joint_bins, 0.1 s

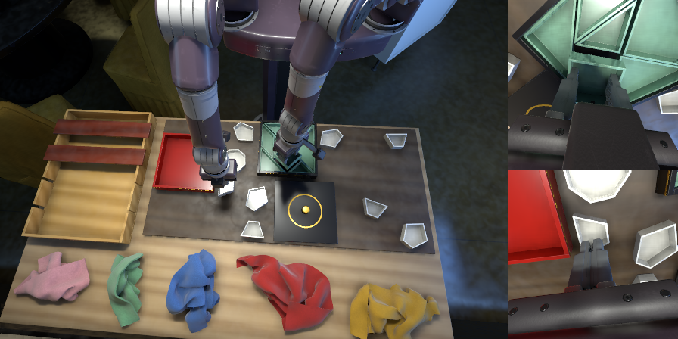R joints 3 39 47 76 -1 18 -5, 435 -213 889, -1 0 -100, -5 100 0, 3. L joints -37 64 -1 115 -4 2 -94, 338 -18 878, 0 0 -100, -71 71 1, 39. Torso joints 839. Base. Camera 667 -79 1645, -34 -5 -94, -7 100 -3

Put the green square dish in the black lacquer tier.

128 128 128 128 128 128 128 18 128 128 128 128 129 128 128 123 128 128 128 128
